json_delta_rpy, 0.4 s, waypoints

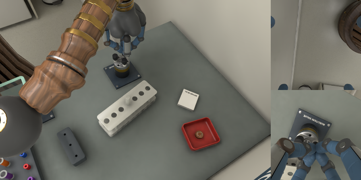R 634 -103 122, 0 0 -100, 97 24 0, 3, tips 0 -12 175, 13 -1 176, 1 11 176, -12 0 176. L 467 357 108, 1 -1 -100, 0 -100 1, 195, tips 0 110 179, 110 0 179, 0 -110 179, -110 0 179. Base. Camera 688 -595 688, -1 50 -86, 100 6 2

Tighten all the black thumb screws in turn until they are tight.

{"right": {"position": {"x": -1.9, "y": 0.5, "z": -3.8}, "rotation": {"roll": 0.3, "pitch": 0.4, "yaw": -43.7}, "grip": 0.00, "thumb": {"thumb_x": 0.0, "thumb_y": 4.2, "thumb_z": -2.6}, "index": {"index_x": -11.4, "index_y": 1.3, "index_z": -6.5}, "middle": {"middle_x": -1.0, "middle_y": -11.1, "middle_z": -6.4}, "ring": {"ring_x": 11.4, "ring_y": -0.3, "ring_z": -6.5}}, "left": {"position": {"x": 0.2, "y": 0.1, "z": 0.1}, "rotation": {"roll": 0.3, "pitch": 0.3, "yaw": 0.0}}, "base": {"forward": -0.1, "left": 0.0, "turn_left": 0.0}}
